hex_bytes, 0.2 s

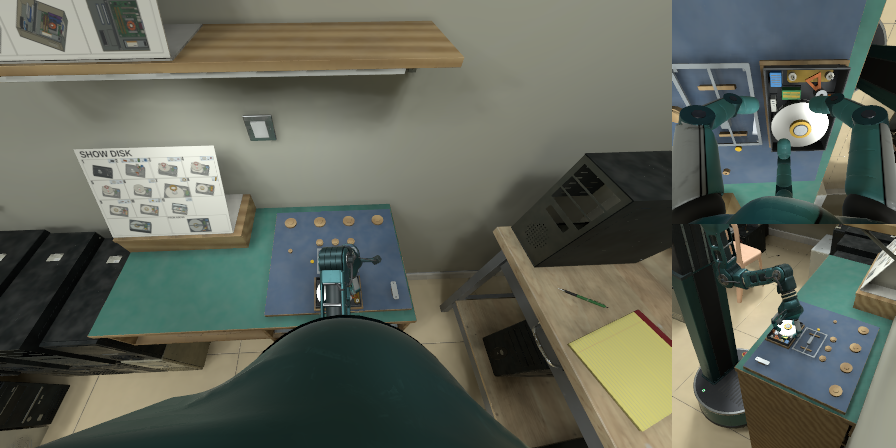R 24 742 318, -2 100 -3, -47 -4 -88, 65, tips 0 -41 148, 36 21 148, -36 21 148. Base. Head 7 54. Camera 1673, 0 81 59, 100 0 0

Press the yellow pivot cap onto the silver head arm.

5B28718067498028005F080079280589885481977984E816800800800800800
